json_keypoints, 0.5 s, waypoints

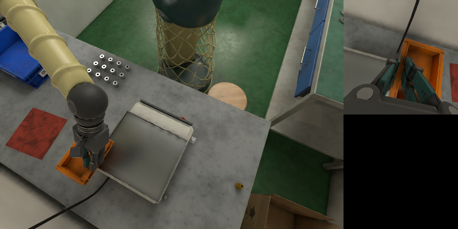R 789 -649 185, 39 -36 -85, -70 -71 -2, 14. Camera 936 -433 732, -38 12 -92, 31 95 0
{"arm": {"points": [741.8, -605.7, 286.8, 800.5, -637.4, 185.7, 776.8, -661.2, 185.0]}}

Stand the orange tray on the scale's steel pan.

{"arm": {"points": [768.6, -477.1, 290.6, 822.0, -513.8, 189.2, 807.9, -528.0, 188.8]}}
